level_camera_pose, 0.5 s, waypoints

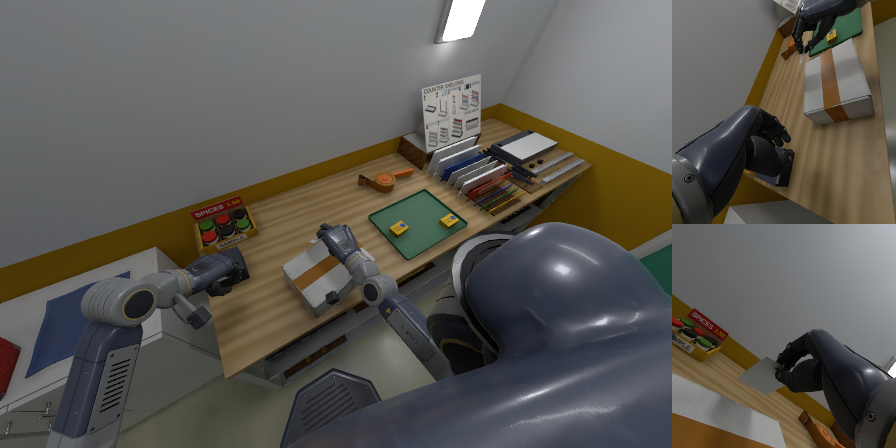R -37 550 398, -39 65 66, -40 -76 51, 0, tips 15 43 124, 24 54 124, 7 54 125, -10 43 56, -22 42 50. L -266 536 239, -1 100 8, -41 7 -91, 12, tips 16 -36 122, 21 -62 124, 4 -63 124, -13 -66 122, -28 -68 109. Base. Head -29 51. Camera 781, 0 77 63, 100 0 0
R491637350461565566460424551000t500500500i500500500m500500500r500500500l500500500 L434634310499600508459507409012t500500500i500500500m500500500r500500500l500500500 B500500500 E500500

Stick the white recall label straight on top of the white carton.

R493636346457566562455425549000t501510496i499495498m499495498l501500500 L455648328497600498441497419023t499508503i501496502m500497501
